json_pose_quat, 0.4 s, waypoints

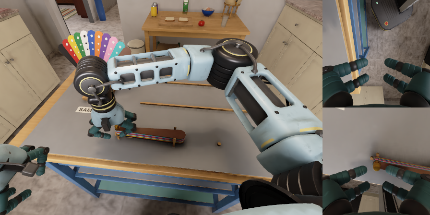R 417 -5 54, 0 0 -100, -27 -96 0, 32, tips 19 -24 109, 19 25 109, -19 20 108, -19 -20 108. L 340 205 87, 0 0 -100, -86 51 0, 28, tips 19 22 109, 19 -22 108, -19 -22 109, -19 23 109. Head -24 48. Camera 126 -31 459, 61 -28 -74, -41 -91 0
{"right": {"position": [0.417, -0.005, 0.054], "rotation": [0.001, 0.991, -0.135, 0.001], "gripper": 0.032, "thumb": [0.019, -0.024, 0.109], "index": [0.019, 0.025, 0.109], "middle": [-0.019, 0.020, 0.108], "ring": [-0.019, -0.020, 0.108]}, "left": {"position": [0.340, 0.205, 0.087], "rotation": [0.001, 0.496, -0.868, 0.000], "gripper": 0.028, "thumb": [0.019, 0.022, 0.109], "index": [0.019, -0.022, 0.108], "middle": [-0.019, -0.022, 0.109], "ring": [-0.019, 0.023, 0.109]}, "head": [-0.420, 0.830]}

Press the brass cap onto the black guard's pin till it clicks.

{"right": {"position": [0.417, -0.005, 0.061], "rotation": [0.000, 0.991, -0.135, 0.000], "gripper": 0.030, "index": [0.019, 0.022, 0.109], "middle": [-0.019, 0.022, 0.108], "ring": [-0.019, -0.023, 0.108]}, "left": {"rotation": [0.000, 0.496, -0.868, -0.001]}}
